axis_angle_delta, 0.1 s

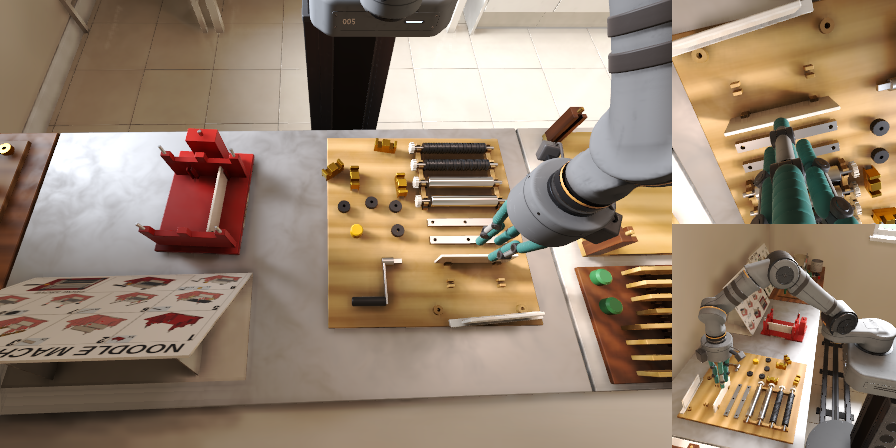R 596 217 107, 0 0 -100, 49 -87 0, 24. Base. Camera 765 -77 632, -37 3 -93, 3 100 2

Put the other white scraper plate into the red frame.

position: 0.0 0.0 -0.6
